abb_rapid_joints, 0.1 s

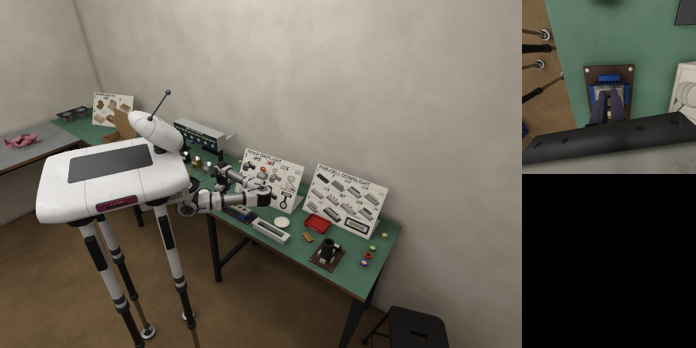R joints 18 87 -94 129 -95 88 162, 493 271 62, 0 0 -100, 77 64 0, 8. Torso joints 669. Base. Camera 99 -1138 1247, 34 75 -57, 91 -42 0
MoveAbsJ [18.0,87.0,-94.5,129.4,-95.2,88.4,161.8], vmax, fine, tool0;
g_MoveTo 7.8;
Set_torso [669.3];
Set_base [0.0,0.0,0.0];

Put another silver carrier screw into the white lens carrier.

MoveAbsJ [18.0,86.9,-94.3,129.5,-95.2,88.6,167.1], vmax, fine, tool0;
g_MoveTo 22.8;
Set_base [0.0,0.1,0.0];
